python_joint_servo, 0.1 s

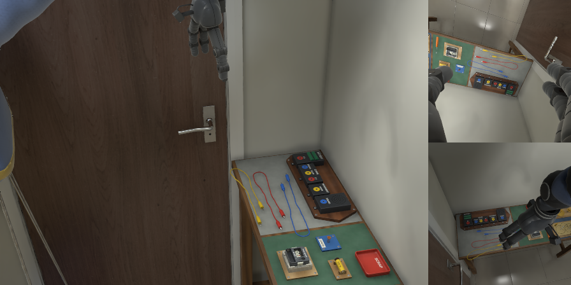R joints 133 31 -121 114 -65 27 78, 705 -121 550, 7 6 -100, -5 100 5, 137, tips 0 -81 177, 15 79 179, -15 79 179. Torso joints 927. Base. Camera 309 -1303 1092, 27 80 -54, 94 -34 -4
arm.servo_j([2.329, 0.538, -2.120, 1.988, -1.127, 0.472, 1.359])
arm.gripper.move(0.137)
arm.move_thumb(0.000, -0.081, 0.177)
arm.move_index(0.015, 0.079, 0.179)
arm.move_middle(-0.015, 0.079, 0.179)
torso.move(0.927)
base.move(0.000, 0.000, 0.000)

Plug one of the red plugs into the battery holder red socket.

arm.servo_j([2.258, 0.576, -2.130, 2.011, -1.001, 0.309, 1.326])
arm.gripper.move(0.121)
arm.move_thumb(0.000, -0.073, 0.177)
arm.move_index(0.015, 0.068, 0.178)
arm.move_middle(-0.015, 0.068, 0.178)
torso.move(0.926)
